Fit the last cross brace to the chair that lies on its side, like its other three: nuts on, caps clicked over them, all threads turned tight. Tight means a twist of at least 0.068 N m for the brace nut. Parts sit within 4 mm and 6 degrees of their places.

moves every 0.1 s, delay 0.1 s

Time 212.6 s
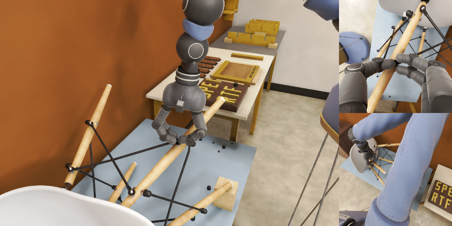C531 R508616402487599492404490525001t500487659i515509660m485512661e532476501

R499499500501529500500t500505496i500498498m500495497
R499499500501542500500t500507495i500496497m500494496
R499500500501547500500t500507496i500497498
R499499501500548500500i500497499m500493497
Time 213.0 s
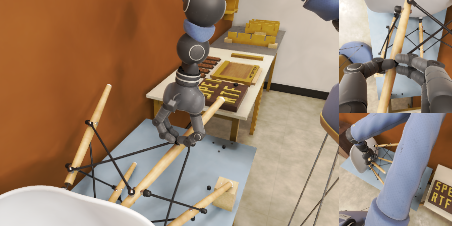C531 R507616402485599499424490564000t500487658i515507658m485512660e528478496

R499499502500549500500e493503485
R499499503500550500500t500507496m500492496
R500499502501551500500
R500499502501552500500e493508489
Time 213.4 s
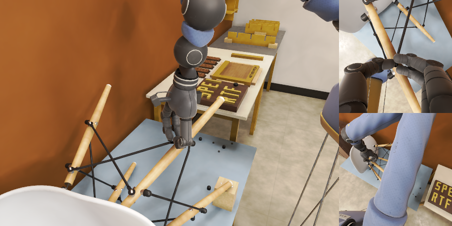C531 R507617404489599508485490598000t500487659i515505657m485512661e526480491

R501499502501553500500
R502499502501553501500
R502499502501554500500e494513502
R503499502501555500500
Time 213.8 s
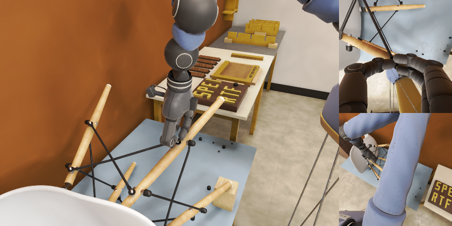C531 R507617405498599514557490581000t500488659i515504657m485513661e523484489

R503499502501555500500
R504499501500554500500e497519515
R504499501500553500500t500507496i500499500m500490495e499517519
R504499500501552500500e499519520
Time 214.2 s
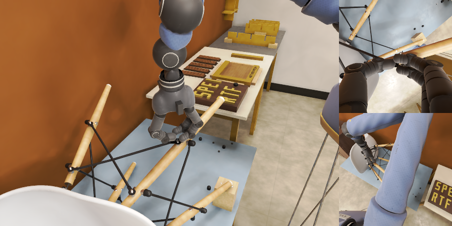C531 R508617406509599512598489515000t500488659i515504657m485513661e522491495

R504499499501552500500e500521523
R504499498501552500500e501522525
R504499498500551500500e503520526
R503499498500549500500e504520525
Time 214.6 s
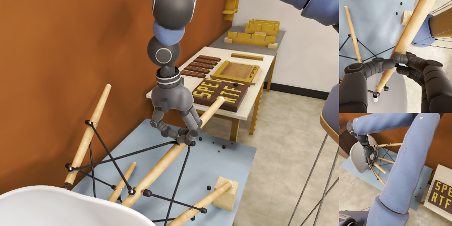C531 R509617406515599503582489444000t500488659i515504657m485513661e523498505

R503499497500549500500
R503499497500549500500e506518524
R502499496500548500500
R502499496500540500500t500504498m500494497
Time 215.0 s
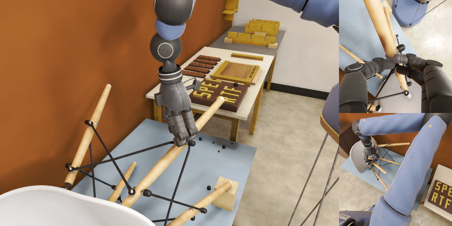C531 R510616405513599492526489404000t500488659i515504657m485513661e525505514

R501500497500523500500t500501500m500499500
Rt500499500i500501500m500501500
R501499498500501499500t500497500i500503500m500503500
Rt500495500i500505500m500505500
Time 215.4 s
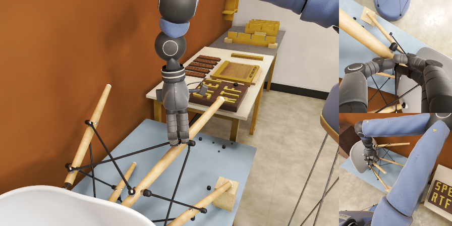C531 R510617404510599489497489401000t500487659i515504657m485513661e525508516

R502499500500500500500i500505501m500503500
R501499500t500498500i500507502m500500499
R501499500500491500500i500506502
R502499500500472500500t500501499e497492489
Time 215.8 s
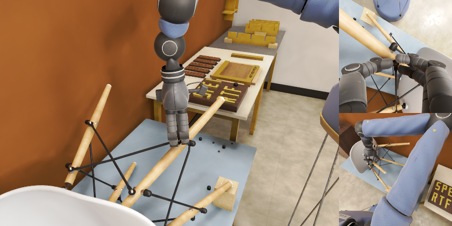C531 R510617404511599489498489401008t500483659i515511659m485516661e525508516

R502499500500457501500
R501498500500451501500e495484479
R500498501501451501500i500501501
R499498501501451500500e495483476
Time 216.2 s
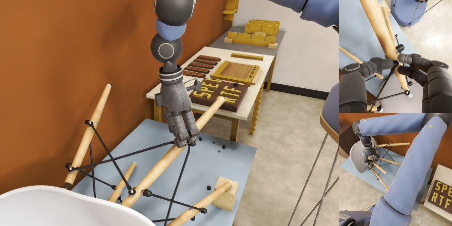C531 R510617405514599497555489417008t500484658i515514659m485516660e523501508

R498499501500449500500
R498499500500448500500e497482476
R499499499500449500500
R498498498500449501500e499481477
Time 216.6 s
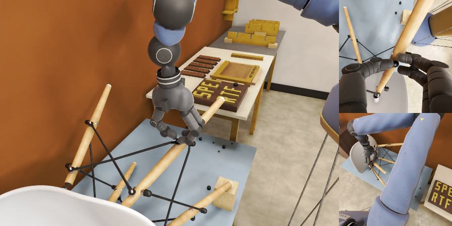C531 R509617406513599507596489475009t500484658i515514660m485516660e522493498

R498499499500448501500
R498498498500447501500
R499499498500447500500e503485486
R499498496500446500500
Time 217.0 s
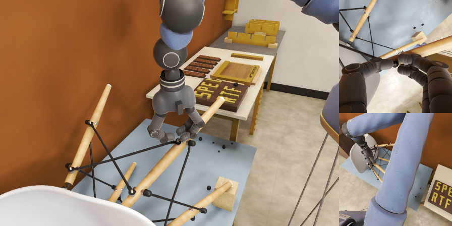C531 R507617406504599514587490549009t500484658i515514660m485516660e523486490

R500498496500447501500
R501499496500447501500e505490499
R501499496500447500500e506490503
R502499496500448500500e506493508
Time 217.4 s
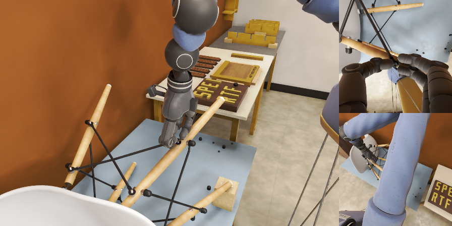C531 R507617405493599513528490596009t500484658i515514660m485516660e525480488

R502498496500449500500e505497513
R503498497500449500500e506498517
R503499497499451500500
R503499497499452500500e507501521
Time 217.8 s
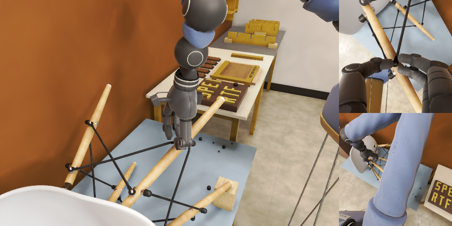C531 R507617403486599505455489589009t500484658i515514660m485516660e528479494

R503499498500453500500
R504498498500457500500t500505501i500495500m500495500
R503499498500470500500
R502499498499484500500i500495500m500495500
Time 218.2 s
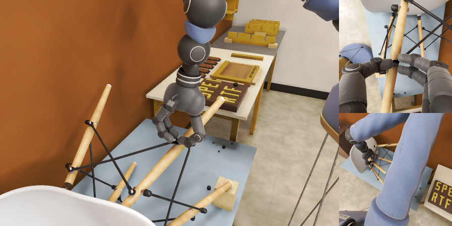C531 R508617403486599496411489544004t500486659i515512660m485513660e530479500

Rt500500499i500499499m500499499
R501499499500506500500t500502498i500499499m500497498
R500499499500524500500t500505496i500497498m500495497e497499491
R499498500500539500500t500505497
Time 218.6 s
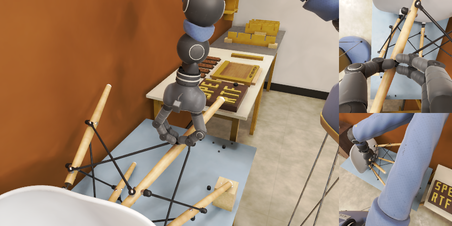C531 R508617403486599495411490544001t500487659i515509659m485512661e529479500

R499498500501545500500
R499498501501547500500t500505496m500494497e493502483
R499498501501548500500t500506496i500498499
R499498502500549500500e494504487
